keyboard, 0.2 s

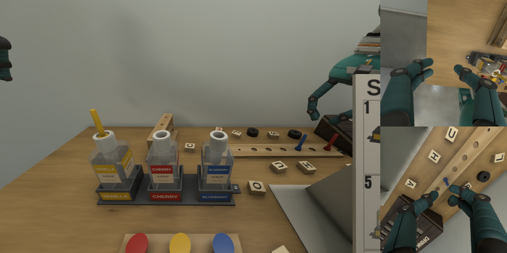R 366 147 310, -6 100 7, -69 -9 72, 20, tips 0 -19 146, 12 18 147, -12 18 146. L -367 27 242, 0 100 0, 100 0 8, 40, tips 0 29 145, 12 -28 147, -12 -28 146. Base. Head 0 30. Camera 286, 0 50 87, 100 0 0

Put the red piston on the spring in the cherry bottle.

R> d44 f11 w10 x1
